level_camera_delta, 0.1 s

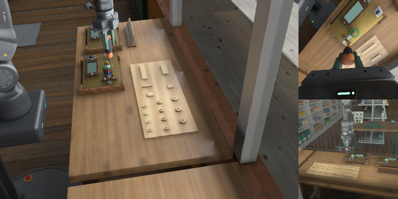R -192 611 1171, 0 100 0, 48 0 88, 31. Base. Camera 815, -3 61 79, 100 4 0

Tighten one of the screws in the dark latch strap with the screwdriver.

R500501499500560500469 B500500500
